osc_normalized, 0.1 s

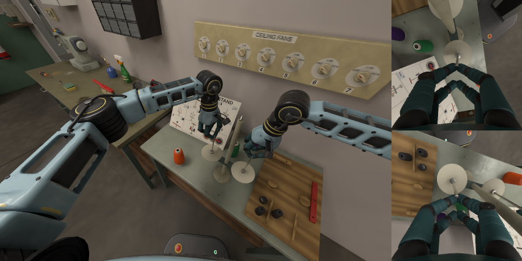R 428 -184 255, 6 11 -99, 27 96 12, 0, tips 18 -4 129, 19 5 130, -19 6 130, -19 -5 130. L 507 -25 253, -6 -11 -99, -69 72 -3, 0, tips 18 6 130, 19 -6 131, -19 -6 130, -19 5 130. Base. Camera 137 5 672, 67 6 -74, 8 -100 0

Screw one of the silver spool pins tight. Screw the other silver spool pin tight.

[0.000, 0.000, 0.000, 0.000, 0.000, 0.000, 1.00, 0.001, -0.008, 0.000, 0.013, 0.006, 0.001, 0.000, 0.000, 0.000, 0.000, -0.006, -0.005, 0.000, 0.000, 0.000, 0.000, 0.000, 0.000, 1.00, 0.000, 0.000, 0.000, -0.006, 0.006, -0.008, 0.000, 0.000, 0.000, 0.000, 0.000, 0.000, 0.000, 0.000, 0.000]
